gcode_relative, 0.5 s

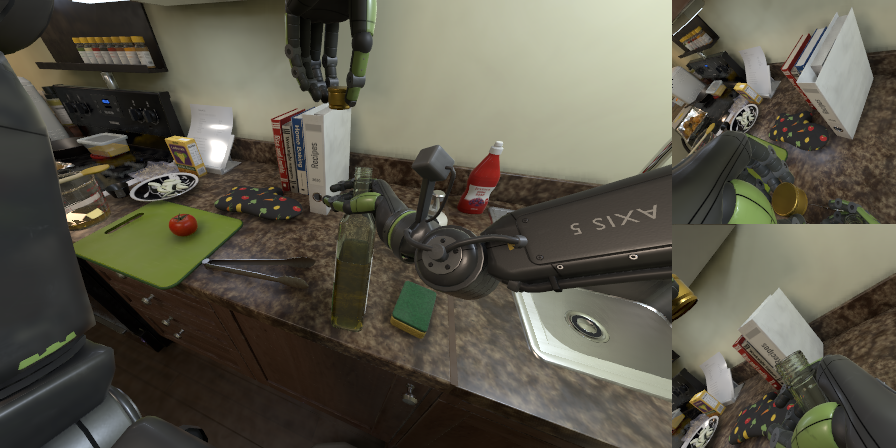R 414 151 220, 9 97 -23, 100 -9 1, 5, tips 16 37 123, 21 69 125, 4 44 125, -13 55 121, -28 86 110. L 424 141 378, 0 -1 -100, -57 -82 1, 28, tips 15 -24 124, 21 -67 126, 4 -66 125, -12 -61 122, -28 -63 110. Head 20 38. Camera 103 30 422, 74 27 -62, 34 -94 0

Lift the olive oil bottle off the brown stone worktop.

T1 G91 G1 X0.0 Y0.0 Z0.0 A0.0 B0.0 C0.0 S0.0
T1 M100 (thumb) 3.6 25.6 -10.3
T1 M100 (index) 0.0 -15.8 -4.1
T1 M100 (middle) 1.0 -7.9 -4.3
T1 M100 (ring) 1.1 -4.4 -1.1
T1 M100 (little) -0.2 -1.5 0.0
T2 G91 G1 X0.0 Y0.0 Z0.0 A0.0 B0.0 C0.0 S24.2
